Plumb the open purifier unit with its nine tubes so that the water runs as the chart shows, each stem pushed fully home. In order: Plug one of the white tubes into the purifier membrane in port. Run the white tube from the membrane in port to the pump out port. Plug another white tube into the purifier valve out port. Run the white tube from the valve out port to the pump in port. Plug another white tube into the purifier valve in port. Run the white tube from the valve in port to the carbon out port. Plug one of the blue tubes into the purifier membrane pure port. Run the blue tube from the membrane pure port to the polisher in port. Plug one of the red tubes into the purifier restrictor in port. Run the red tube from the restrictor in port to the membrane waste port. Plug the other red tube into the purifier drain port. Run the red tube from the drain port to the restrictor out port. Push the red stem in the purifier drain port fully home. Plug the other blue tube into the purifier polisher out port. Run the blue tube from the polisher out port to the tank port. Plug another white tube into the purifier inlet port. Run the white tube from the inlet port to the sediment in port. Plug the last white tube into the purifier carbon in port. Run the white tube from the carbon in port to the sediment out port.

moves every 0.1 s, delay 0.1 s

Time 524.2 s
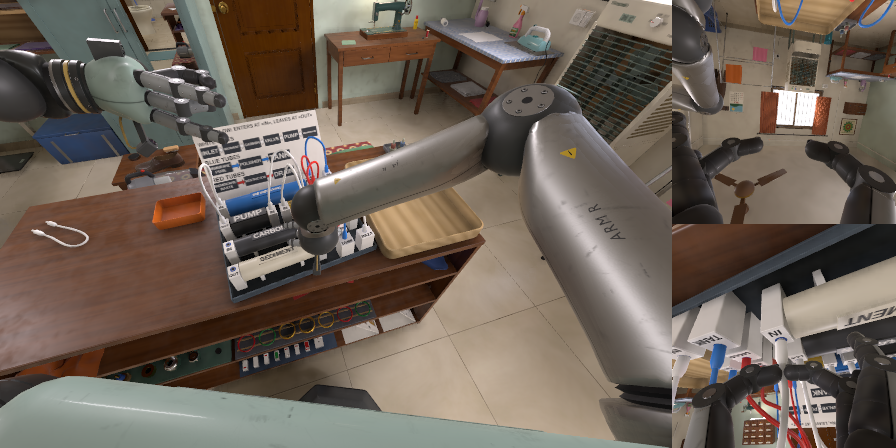C551 R489638355492579561400497491000t500489626i523577645m500507628r477586642e556540315 L455541349590518541458501591042t500531629i523398629m500471631r477402633e357551252 E506550

R501517500m500485494
R501517500t500507499i500502500m500488497r500503498
Rt500504501i500505498m500492500r500505497
R501516500t500503502i500509496m500494501r500507495
R501510500i500510495r500508494
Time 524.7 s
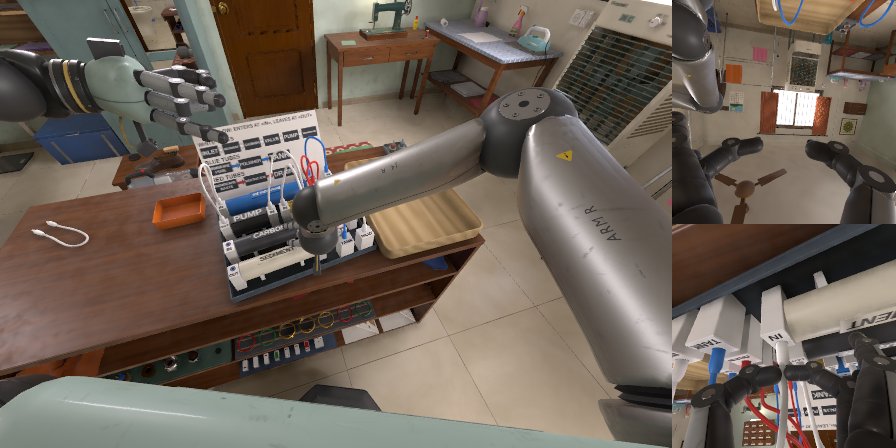C551 R489639356492578562400497492001t500489625i523580644m500507626r477589640e555541316 L455541349590518541458501591042t500531629i523398629m500471631r477402633e357551253 E506550

R501505500i500509495r500506495
R501505500i500507496r500503498
R501506499i500504497r500499500
Rt500505500m500492500
Ri500501499r500499501
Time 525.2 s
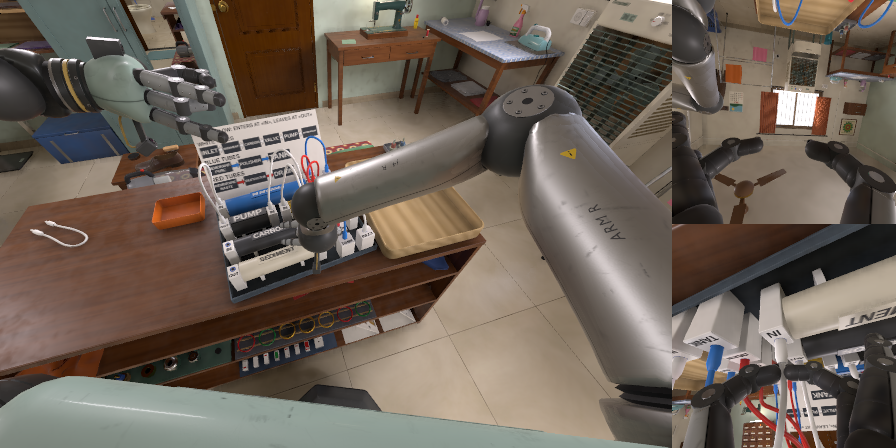C551 R489638355492579561400497492001t500488627i523592638m500507628r477593637e556540315 L455541348590518541458501591042t500531629i523398629m500471631r477402633e357551252 E506550

R502506499i500499501m500491499r500497502
R502501499t500506499i500497502m500490498r500496503
R502496499m500490497r500498501
R501497499t500508498m500489496r500497501
Rt500508497i500497502m500488495r500497502e498497499
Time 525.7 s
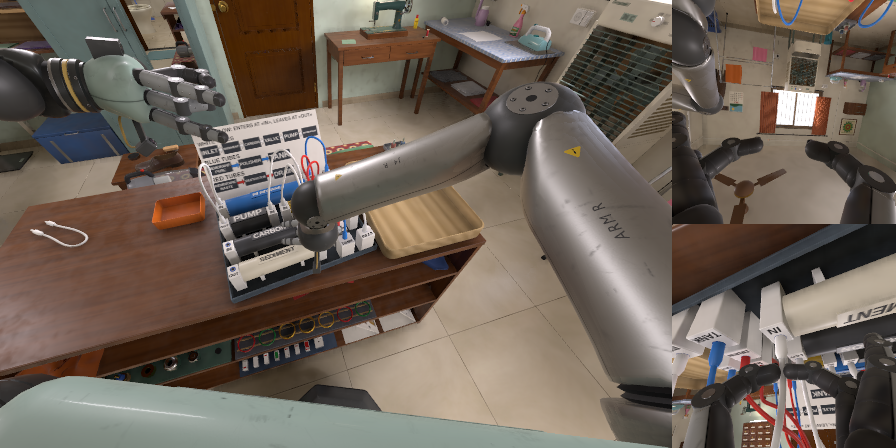C551 R489636355492579561400497491002t500488629i523589639m500507630r477590639e557539314 L455541348590518541458501591042t500531629i523398629m500471631r477402633e358551251 E506550

Rt500509496i500496502m500487494r500495503
Rt500509495m500487493r500495503
R501501500 Lt500497500m500502500
Rt500505496i500504498m500493495r500502499 Lt500494500m500505500
Rt500497499i500511493m500504499r500512492
